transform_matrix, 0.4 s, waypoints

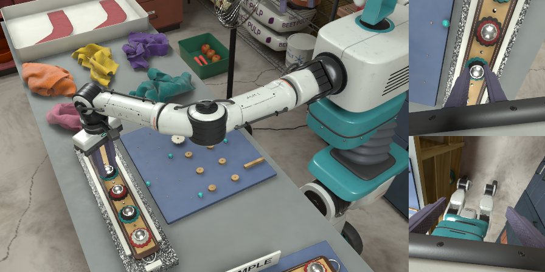R 425 -85 280, -29 12 -95, -2 -99 -12, 128. L 294 733 63, 0 0 -100, -34 94 0, 29. Base. Camera -466 908 923, 59 -40 -71, -56 -83 0
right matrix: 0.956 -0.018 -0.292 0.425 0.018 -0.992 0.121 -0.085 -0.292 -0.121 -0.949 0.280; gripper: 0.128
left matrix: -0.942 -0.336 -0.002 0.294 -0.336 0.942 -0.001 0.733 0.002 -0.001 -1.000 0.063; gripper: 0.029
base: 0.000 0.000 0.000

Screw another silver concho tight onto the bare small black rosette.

left matrix: -0.963 0.269 -0.002 0.294 0.269 0.963 0.000 0.733 0.002 -0.001 -1.000 0.063; gripper: 0.000
